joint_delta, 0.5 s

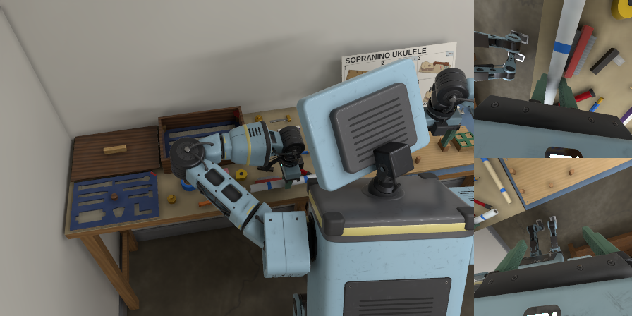R joints -3 136 82 119 -41 98 -104, 322 -174 272, 0 0 -100, 0 -100 0, 110. L joints 140 51 -101 136 -80 84 1, 367 194 41, 1 0 -100, 99 15 1, 23. Torso joints 336. Base. Camera -424 351 1183, 62 0 -79, -3 -100 -3

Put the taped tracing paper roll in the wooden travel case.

R500500500499500501500500 L545593517314526593227498 B500500500
